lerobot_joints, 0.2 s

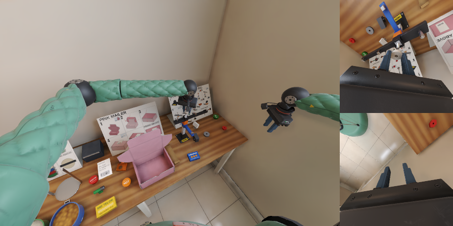R joints 76 92 -89 119 -96 78 -53, 550 -588 327, 0 2 -100, 99 -14 0, 34. L joints 81 15 -95 97 69 -78 63, 747 -166 301, 20 -7 -98, 37 93 1, 28. Torso joints 861. Base. Camera 146 -13 864, 72 -5 -69, -7 -100 0
{"right_j1.pos": 76.1, "right_j2.pos": 91.5, "right_j3.pos": -89.0, "right_j4.pos": 119.2, "right_j5.pos": -95.7, "right_j6.pos": 77.9, "right_j7.pos": -53.5, "right_grip.pos": 31, "left_j1.pos": 81.2, "left_j2.pos": 14.6, "left_j3.pos": -94.5, "left_j4.pos": 96.7, "left_j5.pos": 68.8, "left_j6.pos": -78.5, "left_j7.pos": 63.1, "left_grip.pos": 25, "t1.pos": 860.7, "forward.pos": 0.0, "left.pos": 0.0, "turn_left.pos": 0.0}

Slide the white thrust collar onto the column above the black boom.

{"right_j1.pos": 76.1, "right_j2.pos": 91.5, "right_j3.pos": -89.0, "right_j4.pos": 119.2, "right_j5.pos": -95.7, "right_j6.pos": 77.9, "right_j7.pos": -53.5, "right_grip.pos": 31, "left_j1.pos": 81.0, "left_j2.pos": 14.8, "left_j3.pos": -94.8, "left_j4.pos": 97.4, "left_j5.pos": 68.5, "left_j6.pos": -78.9, "left_j7.pos": 63.6, "left_grip.pos": 0, "t1.pos": 860.7, "forward.pos": 0.0, "left.pos": 0.0, "turn_left.pos": 0.0}
